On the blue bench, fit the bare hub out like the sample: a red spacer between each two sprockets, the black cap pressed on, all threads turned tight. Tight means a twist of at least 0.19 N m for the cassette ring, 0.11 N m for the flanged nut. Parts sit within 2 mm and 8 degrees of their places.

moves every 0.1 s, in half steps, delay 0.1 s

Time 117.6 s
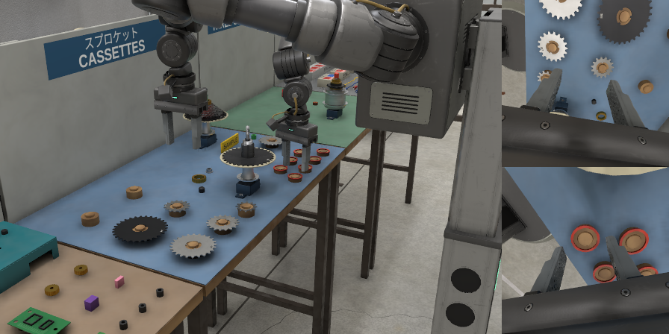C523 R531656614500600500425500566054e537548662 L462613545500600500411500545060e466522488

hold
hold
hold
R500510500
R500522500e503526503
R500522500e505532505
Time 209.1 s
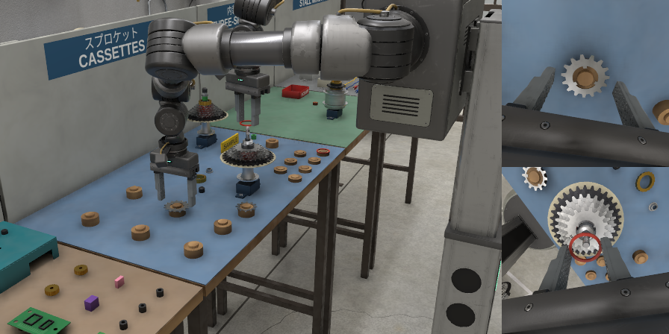C523 R498618596500600500426500567040e532523641 L454658562500600500410500543077e464554512

R498556502 L498512502
R498542500 L498504500
R502528498 L502502500500500500460
R502514498 L502500500500500500460
R502510500 L502500500500500500460
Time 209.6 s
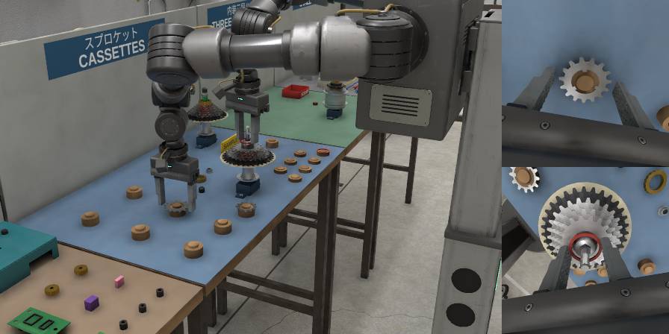C523 R498629596500600500426500567040e529532641 L454660562500600500410500543077e464556513

R500506502 L500500500500500500460
R500506500 L500500500500500500460
R500504500 L500500500500500500490
L500500500500500500490
L500500500500500500490
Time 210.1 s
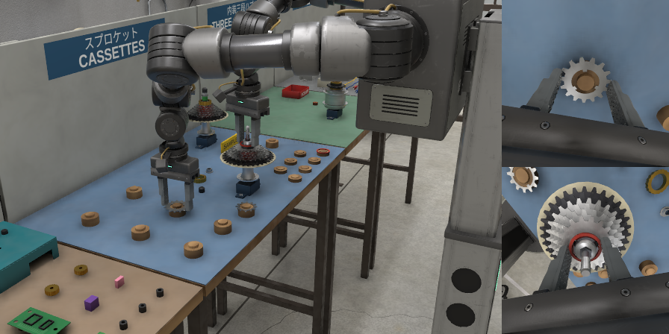C523 R498631596500600500426500567040e529534641 L454660562500600500410500543060e464556513

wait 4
R500506500
R500512500
R500512500
R500508500500500500514
hold
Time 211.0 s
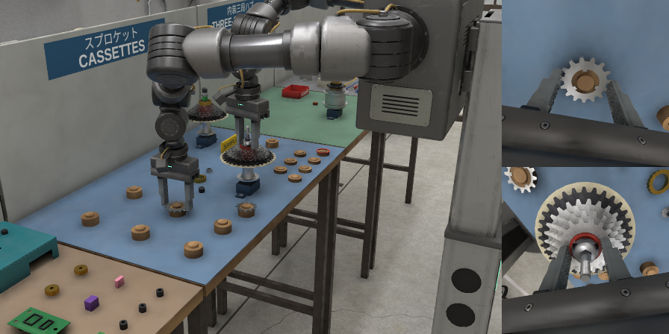C523 R498633596500600500426500567040e529535641 L454660562500600500410500543060e464556513

hold
hold
hold
hold
R500498500 L502494500
R500484500 L502472502
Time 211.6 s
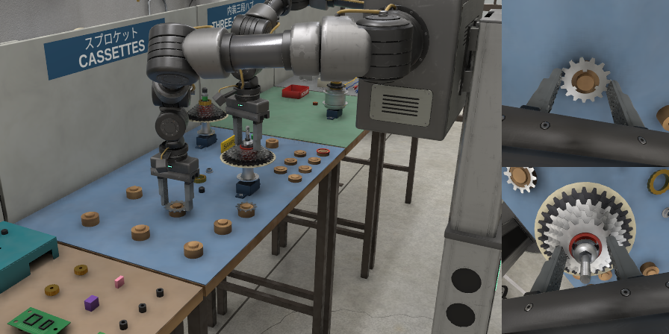C523 R498633596500600500426500567054e529536641 L454660562500600500410500543060e464556513

R505470503 L505442505e497454497
R521468522 L520414516500496500500
R540478544e525474550 L539400528500492500500
R558496567e537484574 L556400541500490500500
R567514580 L564406549498488498500
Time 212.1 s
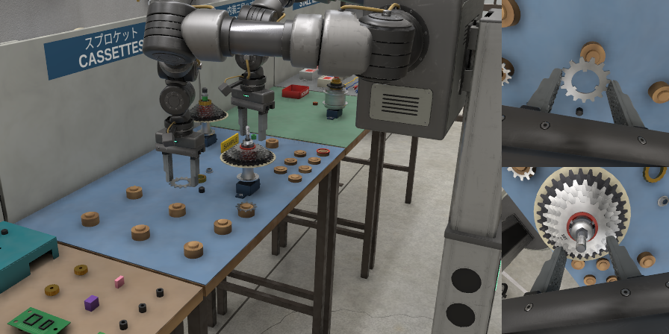C523 R503628601500600500426500567054e531531646 L459643566499600501408499540060e464545512

R569526581 L569414554498488498500
R569534581 L574420557500488498500
R571536579 L578426559500488498500e529438559
R570538577 L581430562500486500500e537432566
R571538579 L586436565500486500500e540442569
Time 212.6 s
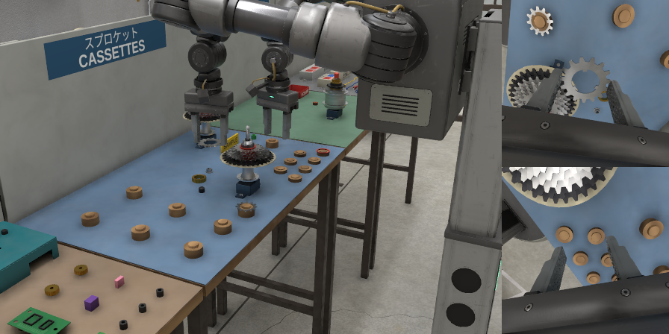C523 R520635621500600500426500567054e543534666 L477622580500600500404500530060e468532522

R569540579 L588448565500488500500e539464567
R566540578 L581466560500490498500e537478564
R566542576 L569486552500494498500e538482559
R566542578 L545506535e530486545
R568542575 L522520518e516498525
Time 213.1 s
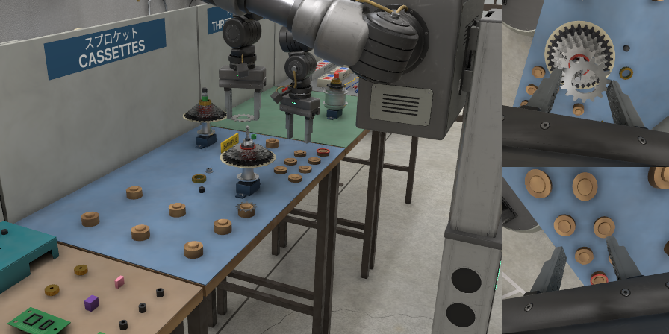C523 R537645641500600500426500567054e559541684 L496613595500600500402500521060e478522539

R566542576e595546559 L507518505
R565542574
R558540567
R550534559e587538534
R538524543e568534522
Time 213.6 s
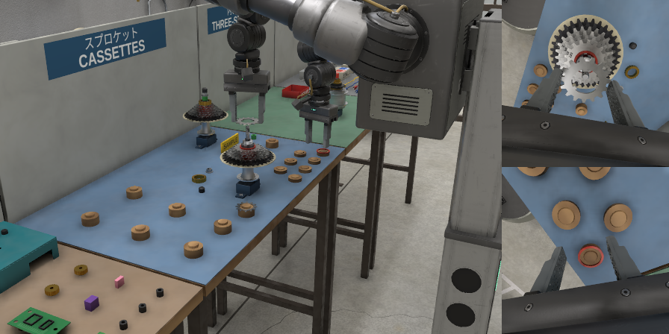C523 R552655659500600500426500567054e582551698 L498616596500600500402500521060e480522542

R527516529
R511508514
hold
hold
hold
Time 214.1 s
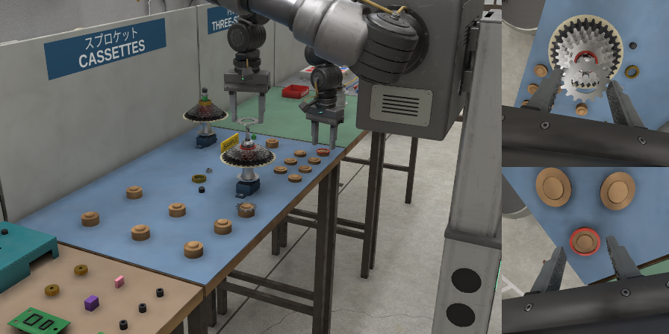C523 R557658664500600500426500567054e592556701 L498616596500600500402500521060e480522542

hold
R500512500 L502524500500498502500
R500522498 L500548500
R500520498 L500560500
R500512500 L498556500
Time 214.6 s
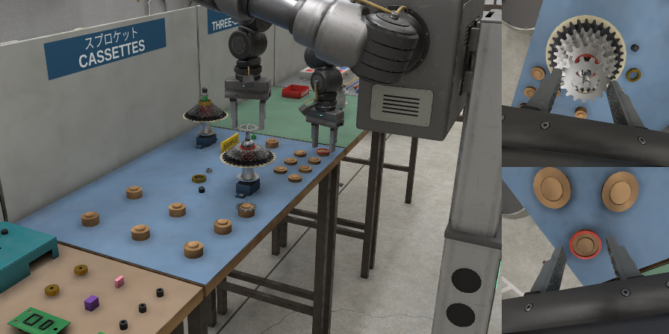C523 R557661664500600500426500567054e592557701 L498622596500600500402500520060e480525543

R500504500 L500544498
R502502498500500500460 L502528498
R500500498500500502460 L500514500
R500500498500500500460 L500510500
R500498500500500500500 L500506500
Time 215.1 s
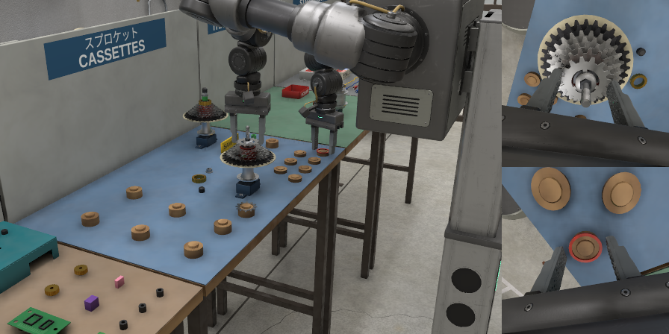C523 R557662664500600500426500567046e591558700 L498630596500600500402500520060e479533545

R500500500500500500460 L500506500
R500500500
hold
hold
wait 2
L500506498
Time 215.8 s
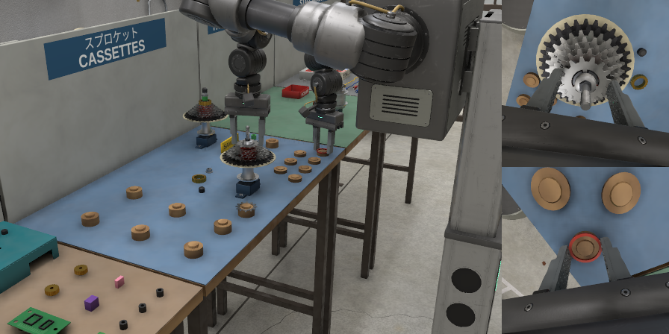C523 R557662664500600500426500567040e592558700 L498631596500600500402500520060e479534545

L502510498500500500518
L502510498
hold
L500500500
R500496498 L500496500
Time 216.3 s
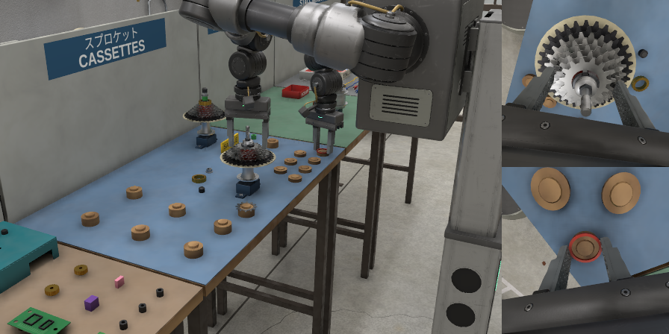C523 R557662664500600500426500567040e592558700 L498633596500600500402500520078e478535545

R494478493 L500484500
R486456483 L497472497e500472492
R467440462 L482468473
R450436441 L463472445500502500500
R439436429e408458465 L446476422500508498500
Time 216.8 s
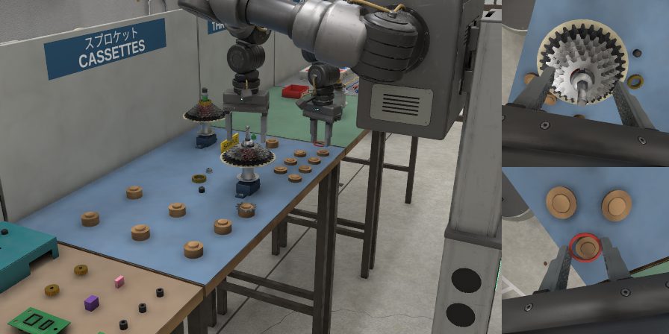C523 R553654659499600500426500567040e588554700 L496628593499600500402499521078e478531543

R435438426e407454457 L438476413500514498482
R437440426e410452452 L438474411500516500500
R439442425 L440474413500518500500
R439444427 L442472414500518500500
R437446426 L442474414500518500500
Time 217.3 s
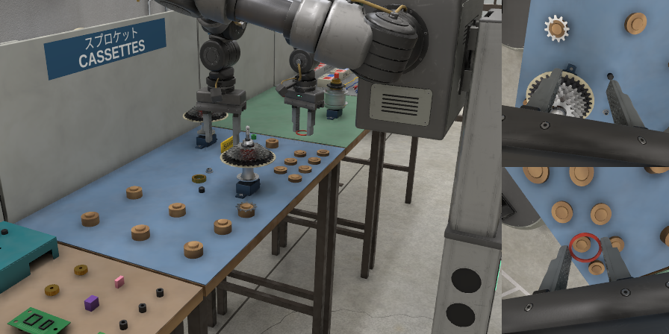C523 R537638641500600500426500567040e566543689 L481622572500600500405500533060e469524521

R437446426 L440474413500516500500e492474408
R434446424 L438474413498516500500
R434448424e439454427 L446476422498514500500
R436450424e443438418 L455480436500510500500
R437450426e449442415 L467484452500506500500
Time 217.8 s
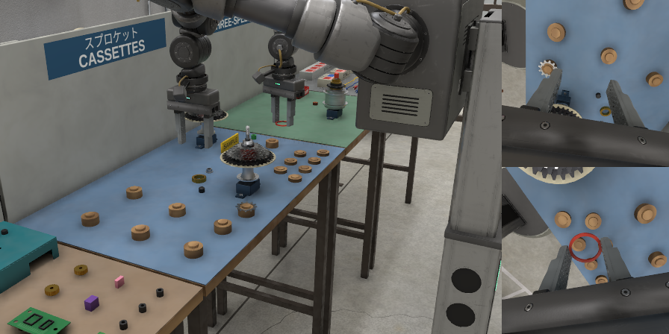C523 R521625622500600500426500567040e548533673 L467615551500600500411500545060e467519498

R434452424e456452420 L479490468
R432456423 L488496484
R434462424 L495498495
R440472431
R448484440
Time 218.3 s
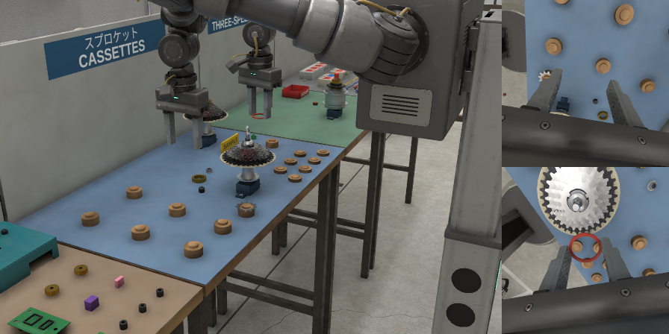C523 R504614603500600500426500567040e537522652 L463614545500600500412500547060e468518490

R464502459
R481516478
R494518493
hold
hold
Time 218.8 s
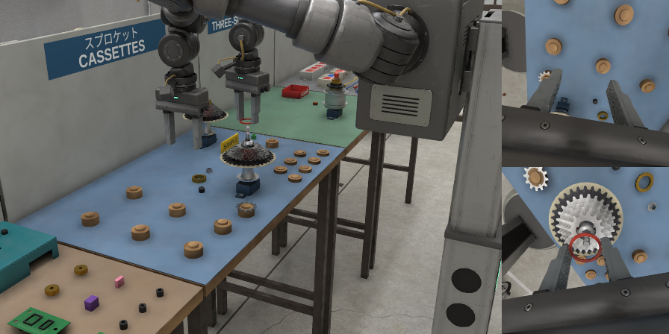C523 R498616595500600500426500567040e532524641 L463614545500600500412500547060e468518490

hold
hold
R500522500
R500546502
R500560502
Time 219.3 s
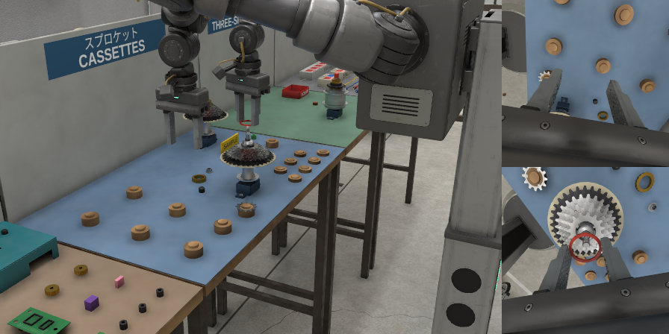C523 R498618596500600500426500567040e531525642 L463613545500600500412500547060e468518490

R500556500e491532498
R500542500
R500528500
R502516500
R502510500
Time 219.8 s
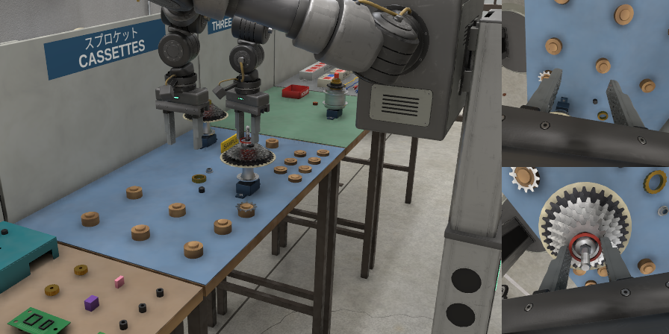C523 R498629596500600500426500567040e529533641 L463614545500600500412500547060e468518490

R500506500
R500506500
R500504500
hold
hold
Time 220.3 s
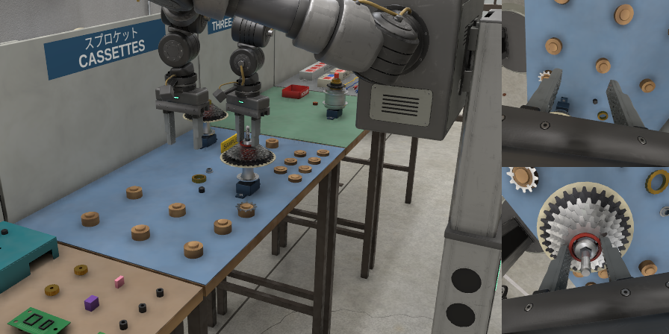C523 R498631596500600500426500567040e529534641 L463614545500600500412500547060e468518490

R500504500
R500506500500500500514
R500506500
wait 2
R502496500 L504502501
R502484500 L516516507
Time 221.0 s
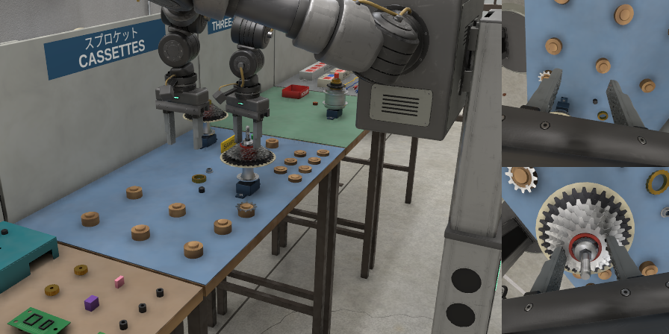C523 R498632596500600500426500567054e529535641 L463614545500600500412500547060e468518490

R501466504 L532534515
R506444517 L550552522500494500500
R512428536500498500500 L561564527500488500505
R524432564500492500500 L566570531500484500500e490544556
R534444591500488500506 L568572532500482500500
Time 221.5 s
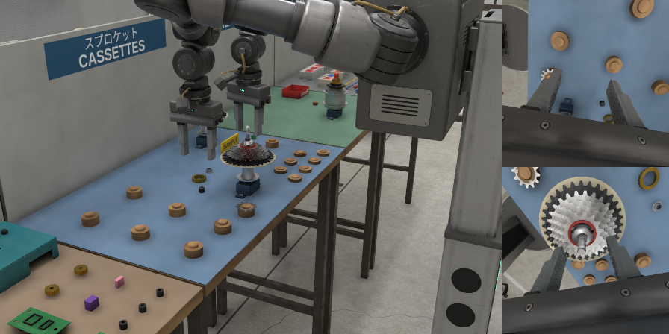C523 R499622599500600500425500567054e532528645 L471623549500600500410500543060e466524496

R542462607500486500500e562462589 L568574532500482500500
R543474613500484500500e566472588 L566574531500482500500
R545486613500484498500e570482587 L564574529500482500500
R543492613500484498500e574490584 L563574527500482500500
R544498615500486500500e574496576 L556570522502486500500
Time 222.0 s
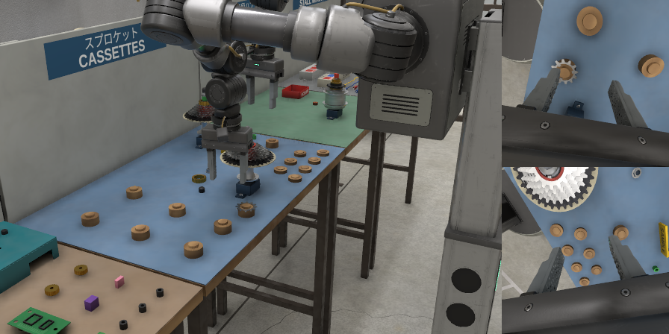C523 R509612624500600500418500557060e547519666 L488641557500600500404500529065e464538512

R543502613502486500500 L545560519502490500500
R541506602502488500500 L527546512500494500500
R533506587500490500500 L513534505
R524504562500494500500 L502518500
R515504542
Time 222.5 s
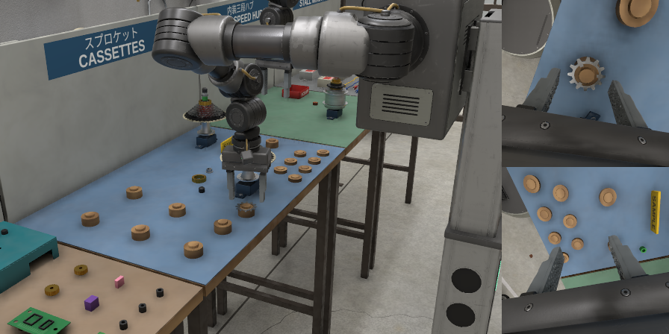C523 R519613650500600500412500547060e565520683 L497655561500600500402500521065e466551522

R509502521 L500500500
hold
hold
hold
L498512500500512500500
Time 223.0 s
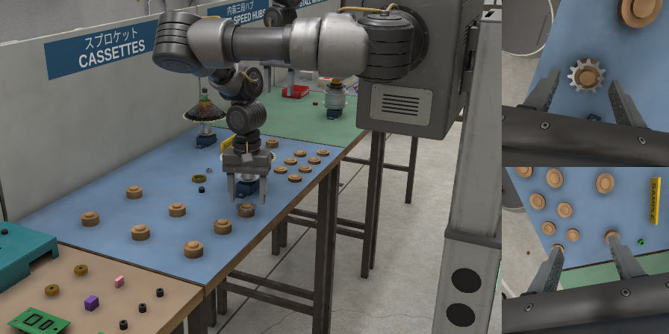C523 R521614656500600500411500546060e569521686 L498656561500600500402500521065e466552522

L496522501500522500500
L498522500500520500500
L498512500
hold
hold
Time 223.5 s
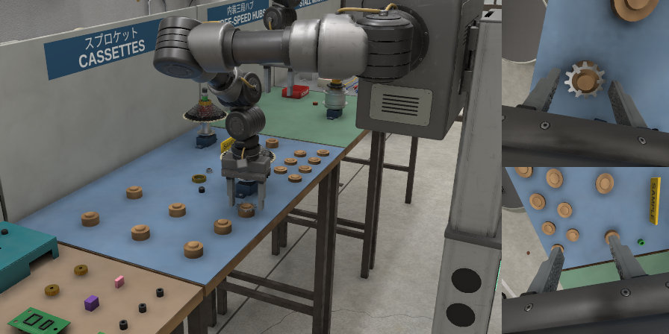C523 R521614656500600500411500546060e569521686 L497660561500600500405500532065e466555522

L500500500500500500460
L500500500500500500460
L500500500500500500460
L500500500500500500460
L500500500500500500490
L500500500500500500490
L502494500500500500490
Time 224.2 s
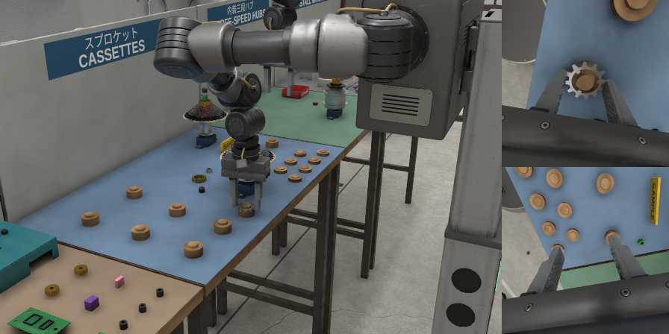C523 R521614656500600500411500546060e569521686 L497660561500600500405500532048e466555522

L500464500
L501426504500504500500e500434500
L501398514500512500500e502410502
L503388524500520500500e510404508
L502390536500524500500e518410515
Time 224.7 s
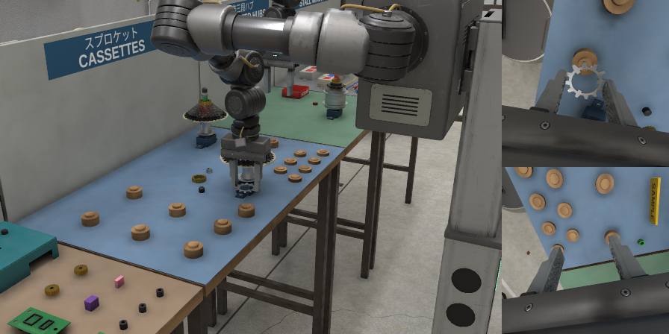C523 R521614656500600500411500546060e569521686 L497645563500600500407500537048e466544522

L501392551500526500500e523410520
L501400561500524500500e531418530
L503408571500524500500
L504418583500526500500
L504430591500524500500
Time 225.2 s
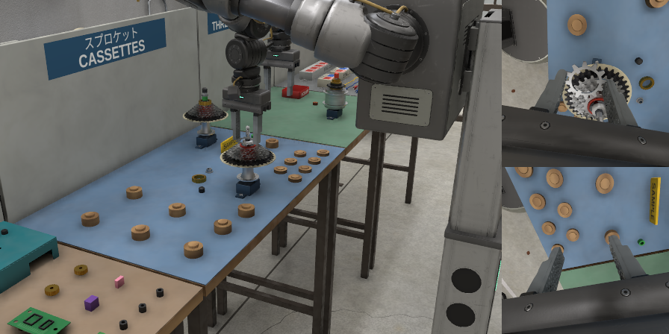C523 R521614656500600500411500546060e569521686 L497620577500600500417500556048e473522528

L502458592500520500500
L502486582500516500500
L501514553500510500500
L501524522
L499520504
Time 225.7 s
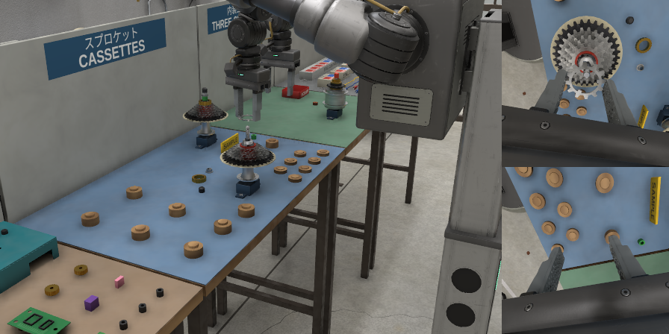C523 R521614656500600500411500546060e569521686 L498614596500600499426501567048e481518542

hold
hold
L502500500
hold
hold
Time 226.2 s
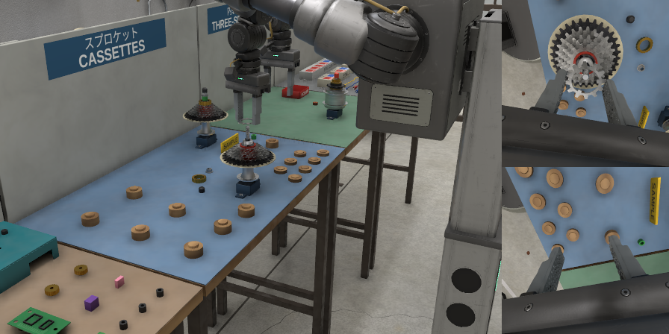C523 R521614656500600500411500546060e569521686 L498616596500600500426500567048e481520543

L500524500
L500548498e496528511
L500560498
L498554500
L500542500
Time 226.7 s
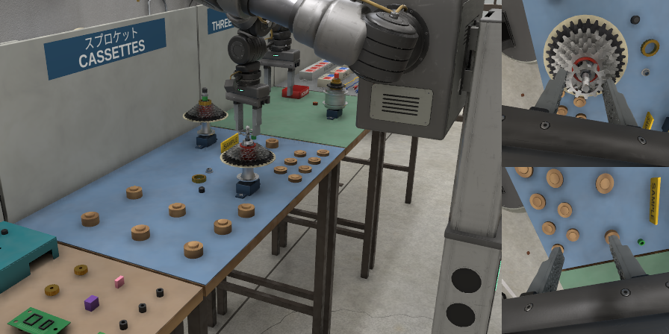C523 R521614656500600500411500546060e569521686 L498625596500600500426500567048e481525545

L502528500
L500516500
L500510500
L500506500
L500506500
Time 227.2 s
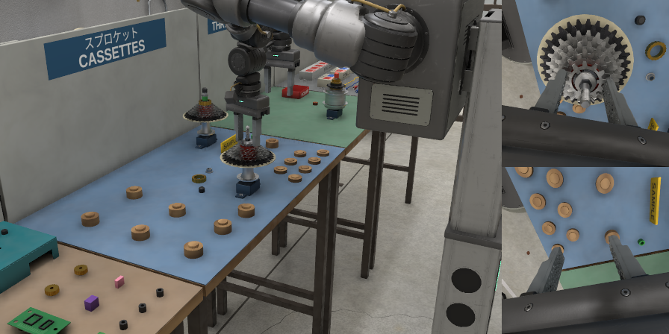C523 R521614656500600500411500546060e569521686 L498631596500600500426500567048e480530546

hold
hold
hold
L500500500500500500518
hold
hold
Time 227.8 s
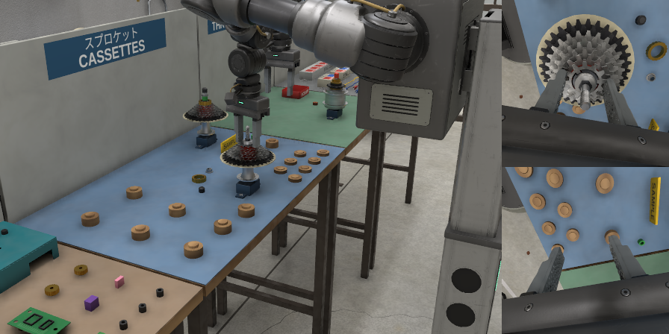C523 R521614656500600500411500546060e569521686 L498631596500600500426500567048e480531546

hold
R497502497 L502496498
R481512486 L502484498
R461524474 L497470495
R442540458498500500500e436522461 L480470474
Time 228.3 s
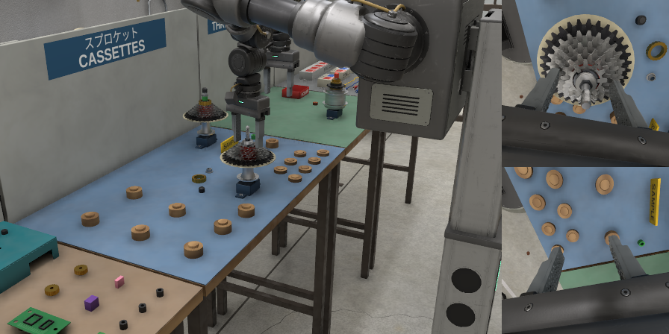C523 R520614655500600500411500546060e567521685 L498630596500600500426500567066e480530546

R429550446496500501500 L461476445500498500500
R421554440495500503500 L446478424500494500500e464474422
R421554440495500505492 L440478415500488500494e464474412
R421554440493500506500 L440476413500484500500e467476407
R422554441493500506500 L442476412500484500500e471480404
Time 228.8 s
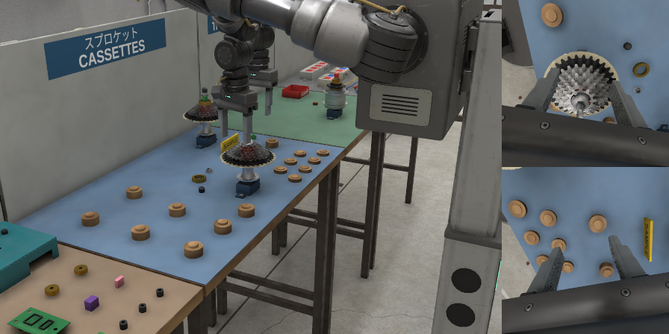C523 R502626643499600497411500546060e551530674 L489624583500600500423500564066e474524531

R422556443493500506500 L442476414500486498500e477480403
R422558441493500506500 L440476413500486498500
R422558441493500504500 L438478411498484500500
R422558441493500504500 L438476413498484500500
R424558443493500506500 L446480424500486500500
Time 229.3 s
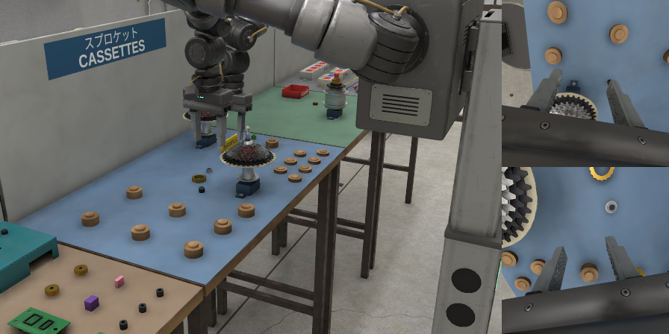C523 R483641628496599490411501546052e536543659 L474618561500600500415500553060e468519507

R427558446493500506500 L455482436500490500500
R434556453495500505500 L469486452
R444550461497500503500 L479490468
R464540475498500502500 L488494484
R481530488
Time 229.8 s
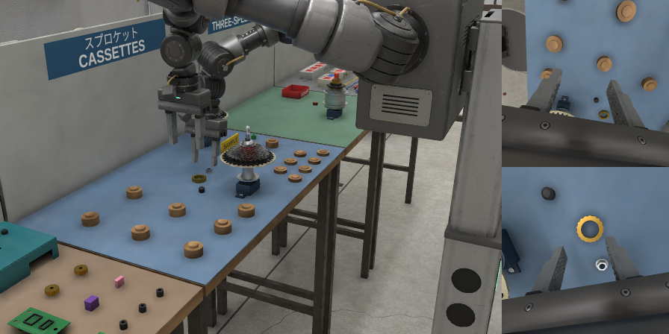C523 R466655615493599485411501546052e527559637 L463614546500600500412500547060e468518491

R494518499
hold
hold
hold
hold
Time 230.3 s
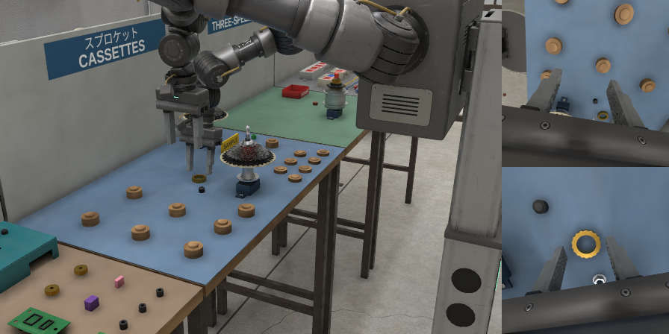C523 R463659614492599485411500546052e526563631 L463613546500600500412500547060e468518490

R500516500
R500532500
R500530500
R500516500 L500500500
hold
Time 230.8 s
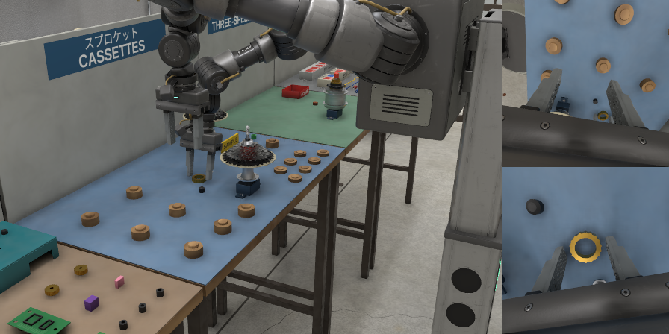C523 R463663614492599485411500546052e526567629 L463613546500600500412500547060e468518490

hold
R500500500
R500500500500500500460
R500500500500500500460
R500500500500500500460
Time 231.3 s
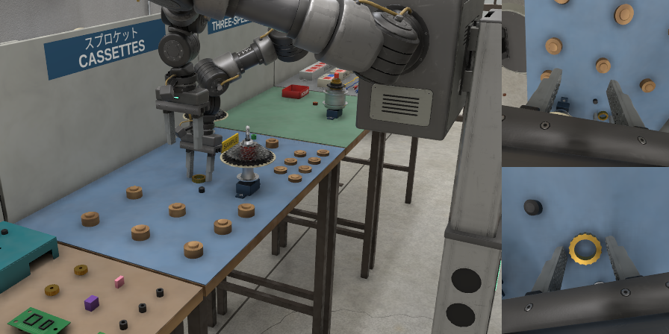C523 R463664614492599485411500546051e526568629 L463614546500600500412500547060e468518490

R500500500500500500460
R502500500500500500490
R502500500500500500490
R502482500500500500490
R502448500
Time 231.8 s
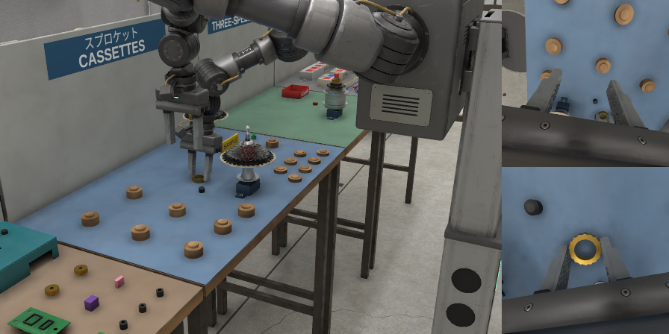C523 R463664614492599485411500546039e526568629 L463614545500600500412500547060e468518490

R505416497e503424542
R515400493
R526394488
R535396484
R544400478
